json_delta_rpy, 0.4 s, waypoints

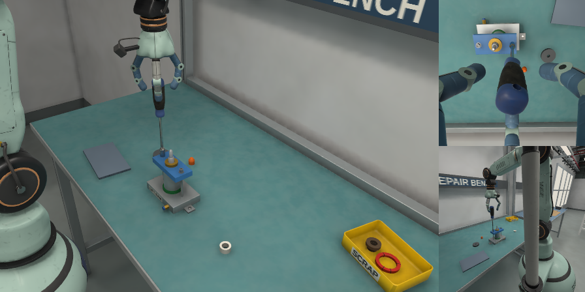R 364 43 1173, 0 -1 -100, 57 82 0, 69, tips 0 -42 146, 37 22 146, -36 21 146. Base. Camera -123 -710 1591, 57 61 -55, 74 -67 3

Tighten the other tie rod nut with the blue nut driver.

{"arm": {"position": {"x": 0.8, "y": 0.2, "z": 0.0}, "rotation": {"roll": 0.1, "pitch": 0.6, "yaw": 51.5}, "grip": 0.40, "thumb": {"thumb_x": 0.0, "thumb_y": 3.4, "thumb_z": -0.2}, "index": {"index_x": -4.4, "index_y": -2.9, "index_z": -0.2}, "middle": {"middle_x": 3.9, "middle_y": -2.5, "middle_z": -0.2}}, "base": {"forward": 0.1, "left": -0.4, "turn_left": 0.0}}
